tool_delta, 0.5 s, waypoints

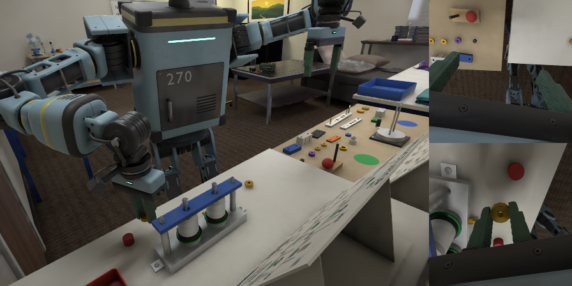R -176 395 433, 0 100 0, -90 0 44, 24. L 325 149 781, 0 100 0, -86 0 -51, 110. Base. Camera 462, -2 45 90, 100 4 0

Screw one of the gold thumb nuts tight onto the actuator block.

R518458425500500413476 L501500500 B500500500
